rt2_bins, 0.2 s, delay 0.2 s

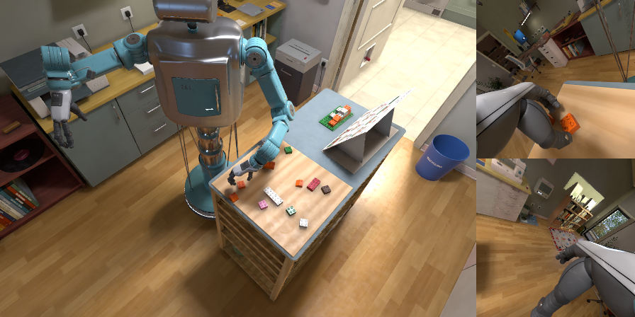R 476 -318 442, 0 0 -100, 100 0 0, 96, tips 15 -12 123, 21 106 124, 4 106 125. L 380 210 60, 0 0 -100, -31 95 0, 51, tips 15 -13 124, 24 -80 125, 7 -79 125. Base. Camera 1047 257 1099, -60 -5 -80, -8 100 -1

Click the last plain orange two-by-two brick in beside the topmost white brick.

0 128 128 128 128 128 128 0 128 128 128 128 128 128 128 128 128 128 128 118 128 128 129 159 128 126 128 128 130 128 128 131 128 128 128 128
